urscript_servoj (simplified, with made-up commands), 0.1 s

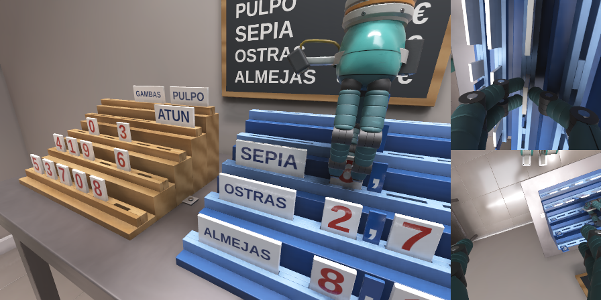R joints 123 53 -67 80 118 -115 -27, 422 -121 417, 0 0 -100, 0 100 0, 126, tips 0 -75 146, 12 74 147, -12 74 147. L joints 109 55 -97 98 -68 75 76, 447 132 124, -9 -3 -100, 96 28 -10, 5, tips 0 12 144, 12 -10 147, -12 -10 146. Torso joints 483. Base. Head 45 19. Camera 174 66 222, 67 67 -32, 71 -71 0
right: servoj([2.1393, 0.9258, -1.1612, 1.4014, 2.0612, -2.0000, -0.4701])
right: rq_move(0)
right: set_thumb([0.000, -0.075, 0.146])
right: set_index([0.012, 0.074, 0.147])
right: set_middle([-0.012, 0.074, 0.147])
left: servoj([1.8949, 0.9541, -1.6978, 1.7132, -1.1827, 1.3013, 1.3222])
left: rq_move(246)
left: set_thumb([0.000, 0.012, 0.144])
left: set_index([0.012, -0.010, 0.147])
left: set_middle([-0.012, -0.010, 0.146])
set_torso([0.483])
set_base([0.000, 0.000, 0.0000])
set_head([0.7840, 0.3244])

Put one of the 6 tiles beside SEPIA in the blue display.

left: servoj([1.8962, 0.9551, -1.6970, 1.7139, -1.1818, 1.3024, 1.3223])
left: rq_move(238)
left: set_thumb([0.000, 0.013, 0.144])
left: set_index([0.012, -0.013, 0.147])
left: set_middle([-0.012, -0.013, 0.146])
